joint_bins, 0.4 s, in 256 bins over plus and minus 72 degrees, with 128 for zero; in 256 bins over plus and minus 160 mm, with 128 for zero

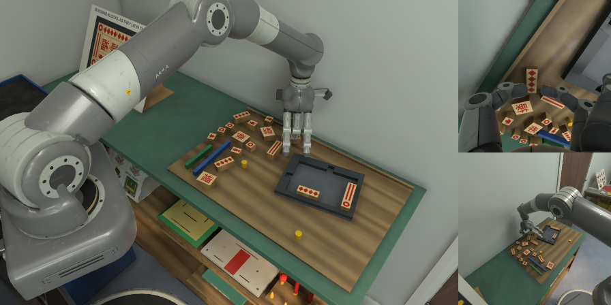R joints -23 70 -14 55 -6 69 115, 743 195 59, -3 -5 -100, -54 -84 6, 22, tips 0 -24 158, 30 125 157, 0 21 160, -30 125 157. Torso joints 838. Camera 124 -485 805, 36 64 -68, 87 -49 0

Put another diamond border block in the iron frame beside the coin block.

128 130 128 126 128 129 129 37 128 128 128 128 128 128 128 128 128 128 128 128 128
